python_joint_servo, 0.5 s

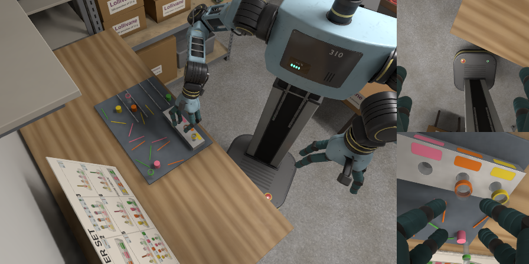R joints -40 49 19 142 -140 81 124, 336 -330 99, 34 -1 -94, 10 99 2, 34, tips 19 -25 131, 19 25 131, -19 25 131, -19 -25 131. L joints 102 37 -76 101 -76 109 -22, 434 126 370, 0 0 -100, 0 -100 0, 112, tips 19 66 131, 19 -66 131, -19 -66 131, -19 66 131. Torso joints 783. Base. Camera 830 -38 965, -48 -22 -85, -48 88 4
right.servo_j([-0.691, 0.847, 0.332, 2.479, -2.451, 1.414, 2.162])
right.gripper.move(0.034)
right.move_thumb(0.019, -0.025, 0.131)
right.move_index(0.019, 0.025, 0.131)
right.move_middle(-0.019, 0.025, 0.131)
right.move_ring(-0.019, -0.025, 0.131)
left.servo_j([1.782, 0.653, -1.325, 1.770, -1.320, 1.898, -0.390])
left.gripper.move(0.112)
left.move_thumb(0.019, 0.066, 0.131)
left.move_index(0.019, -0.066, 0.131)
left.move_middle(-0.019, -0.066, 0.131)
left.move_ring(-0.019, 0.066, 0.131)
torso.move(0.783)
base.move(0.000, 0.000, 0.000)

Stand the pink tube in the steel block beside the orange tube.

right.servo_j([-0.750, 0.758, 0.631, 2.390, -2.311, 1.477, 2.062])
right.gripper.move(0.036)
right.move_thumb(0.019, -0.026, 0.131)
right.move_index(0.019, 0.026, 0.131)
right.move_middle(-0.019, 0.027, 0.131)
right.move_ring(-0.019, -0.027, 0.131)
